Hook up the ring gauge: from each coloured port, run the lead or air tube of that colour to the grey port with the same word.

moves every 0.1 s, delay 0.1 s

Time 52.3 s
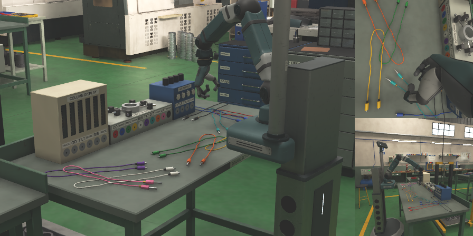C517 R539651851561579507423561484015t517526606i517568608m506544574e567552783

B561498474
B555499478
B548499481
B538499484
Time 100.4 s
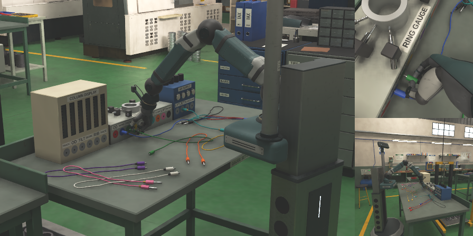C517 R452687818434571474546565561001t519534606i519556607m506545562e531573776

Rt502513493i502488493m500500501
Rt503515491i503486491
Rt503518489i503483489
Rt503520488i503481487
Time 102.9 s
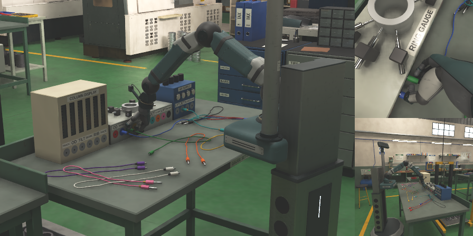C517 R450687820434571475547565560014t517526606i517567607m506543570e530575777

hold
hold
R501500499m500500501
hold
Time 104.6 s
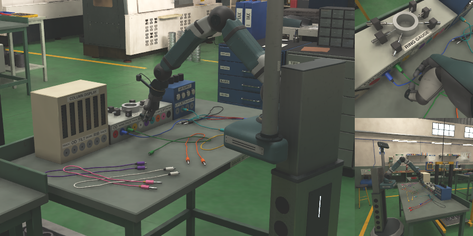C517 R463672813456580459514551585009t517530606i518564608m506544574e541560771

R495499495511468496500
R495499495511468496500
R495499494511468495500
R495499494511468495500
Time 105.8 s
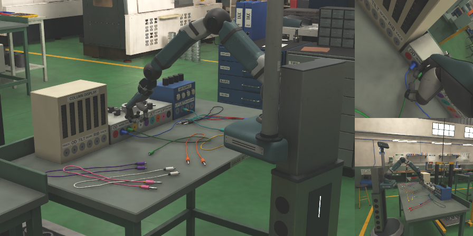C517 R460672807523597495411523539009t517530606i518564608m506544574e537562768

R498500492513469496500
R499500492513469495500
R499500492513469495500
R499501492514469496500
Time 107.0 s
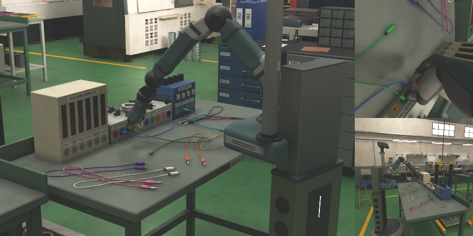C517 R457673801487570570440551438009t517530606i518564608m506544574e537559760

R484521511505492499500
R488516509502498500500
R494507504
R498501501500500500500
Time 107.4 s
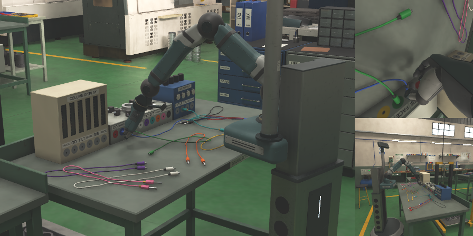C517 R451681805477564573453558434009t517530606i518564608m506544574e531566763

hold
hold
R498504506t500501500
R495509513501500499500
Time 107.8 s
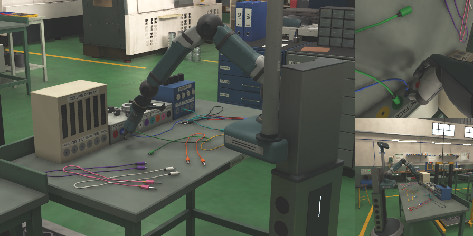C517 R450681805477564573453559434009t517530606i518564608m506544574e530566763

R493511516
R493510515
R496506509
R499502503500500500500
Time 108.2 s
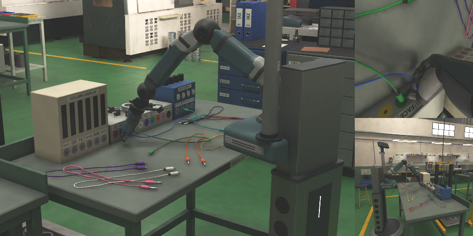C517 R448686811478563574453560435008t517530606i518564608m506544574e527571766

hold
hold
Rt500505500i500495500
hold
Ri500495500
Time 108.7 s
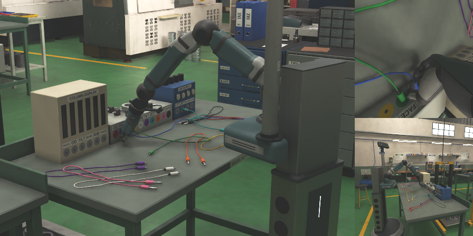C517 R447686812478563574453560435007t517531606i518563608m506544574e527572767

Ri500495500
Rt500501500
Rt500497500i500499500
Rt501503498i501495497m500500499
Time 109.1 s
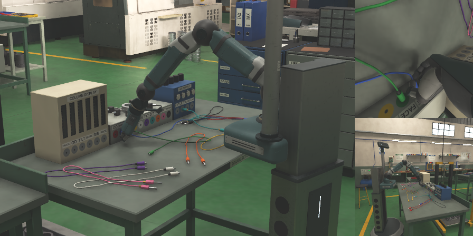C517 R447686812478563574453560435000t517535606i518556608m506544574e527572767

Rt500503500i500499500m500500501
Rt501503498i501496498m500500499
Rt501508496i502492496m500500497
Rt501510494i502489494
Rt501510495m500500497
R499500501t500509496i500491495m500500497
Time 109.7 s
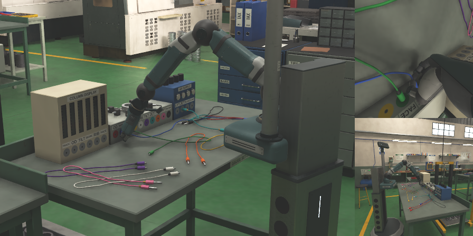C517 R447686812478563574453560435000t518536606i521554607m506544571e527572767

R497500503t500508496i499493496m500500497
R494500506t501506497i500494497m500500497
R492500507t500505498m500500497
R493499506t500504499i501495498m500500497
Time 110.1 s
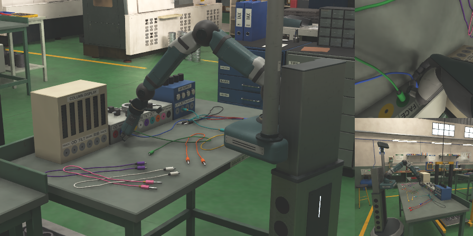C517 R447686812479564574454560435000t518536606i519554608m507544568e526573767

R494498506501500501500m500500497
hold
Rm500501498
Rt499505499
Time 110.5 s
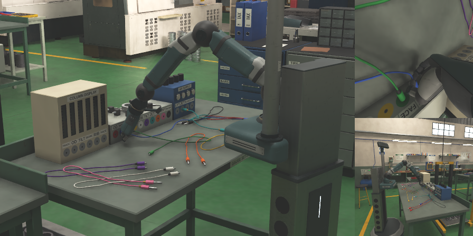C517 R447686812478563574454560435000t519536605i519554607m507544564e526573767

R495499504t499503499i500497499m500501500
R498499502500500500500t499498500i499503500m500499505
R500500500t498493501i498510500m500501507
R501500499t499491503i498512501m500499509
R501500498t499492502i498512501
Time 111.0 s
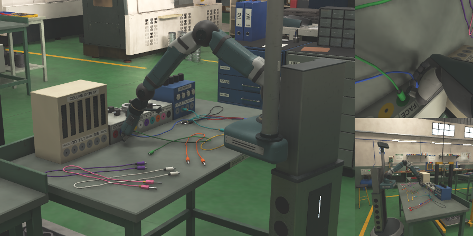C517 R447686813478563574454560435001t518535605i519557607m507544567e526573767

Rt500496500i499505500
Ri500501500m500500502
hold
hold
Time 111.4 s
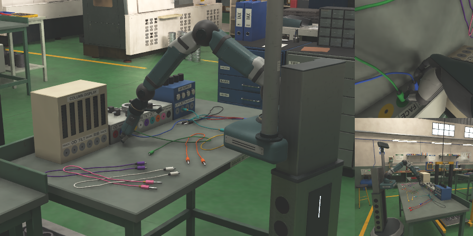C517 R447686812478563574454560435013t517527606i517567608m507543574e527572767

R504493491499500500500t500499500i500501500
R509485482
R517476477499500501500
R524473475499499499500
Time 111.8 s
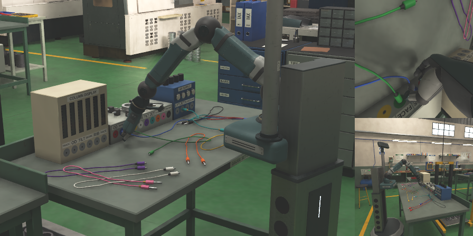C517 R450682807478564573454559434014t518526606i517568608m507544574e529569765

R533475474498496494500
R539481473498493488500
R543489472497488482500
R545496472497485478500
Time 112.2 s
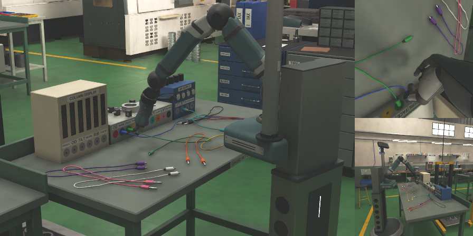C517 R465673795479568570466562430014t518526606i517568608m507544574e539556758

R546499473496483476500
R547499474494483476500
R547499474493483476500
R547500475493483476500
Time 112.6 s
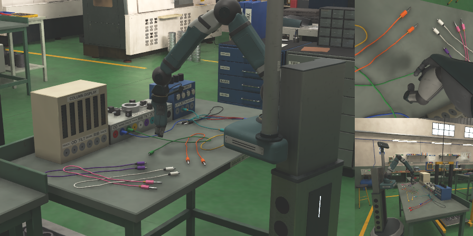C517 R485672783487578561506562422014t518526606i517568608m507544574e545551754

R546499475492482477500
R547499476491482477500
R548499477490483477500
R548500478489483477500
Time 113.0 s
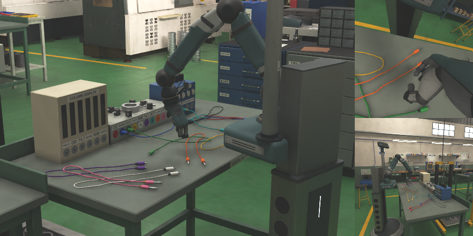C517 R505672772500587549545544422014t518526606i517568608m507544574e547550751

R548500479488483477500
R547500480487484478500
R540500483488487481500
R532500487490490485500
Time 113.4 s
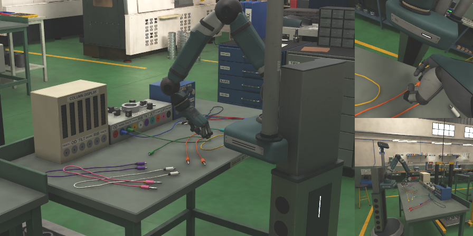C517 R526672762518592535572512432014t518526606i517568608m507544574e546550749

R518500493494495491500
R507500498
R501500500
R500500500500500500500
